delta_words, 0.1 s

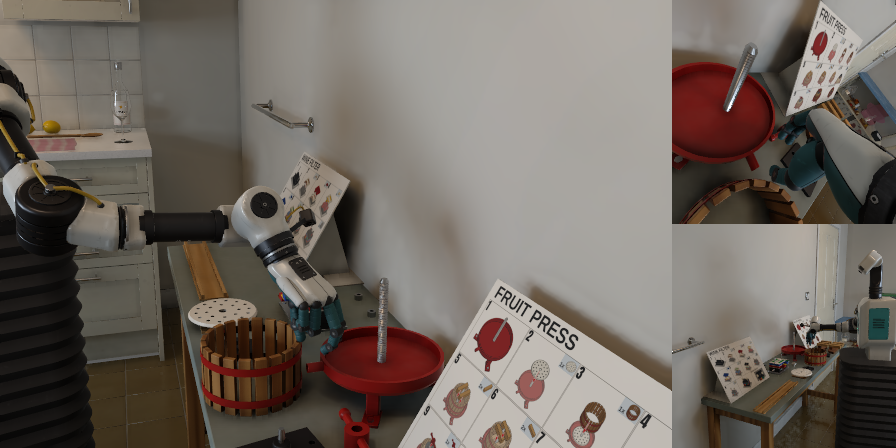R -28 469 972, 1 100 0, 79 0 -62, 41, tips 15 19 124, 24 75 125, 6 75 125, -10 40 66, -22 39 60. Base. Camera 596, 0 27 96, 100 -1 0

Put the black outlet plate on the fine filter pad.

R left 13 down 15 near 52 cw 8 open 1t500500500i500500500m500500500r500500499l500500500 B500500500
